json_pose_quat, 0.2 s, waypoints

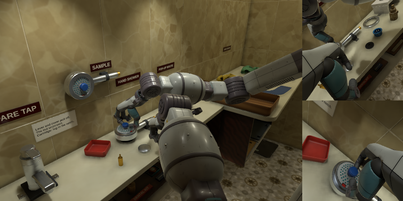R 814 157 863, 1 0 -100, 100 8 1, 15, tips 24 35 133, 25 87 136, 9 54 92. L 597 197 864, -1 1 -100, -91 42 1, 16, tips 24 -33 134, 26 -84 135, 9 -55 93. Camera 226 749 1348, 55 -73 -39, -80 -59 -2
{"right": {"position": [0.814, 0.157, 0.863], "rotation": [0.004, 0.679, 0.734, 0.002], "gripper": 0.015, "thumb": [0.024, 0.035, 0.133], "index": [0.025, 0.087, 0.136], "middle": [0.009, 0.054, 0.092]}, "left": {"position": [0.597, 0.197, 0.864], "rotation": [0.002, 0.539, -0.842, -0.006], "gripper": 0.016, "thumb": [0.024, -0.033, 0.134], "index": [0.026, -0.084, 0.135], "middle": [0.009, -0.055, 0.093]}}

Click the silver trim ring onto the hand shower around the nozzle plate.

{"right": {"position": [0.827, 0.151, 0.863], "rotation": [0.002, 0.680, 0.733, 0.003], "gripper": 0.012, "thumb": [0.025, 0.035, 0.133], "index": [0.026, 0.081, 0.135]}, "left": {"position": [0.597, 0.195, 0.864], "rotation": [0.002, 0.538, -0.843, -0.006]}}
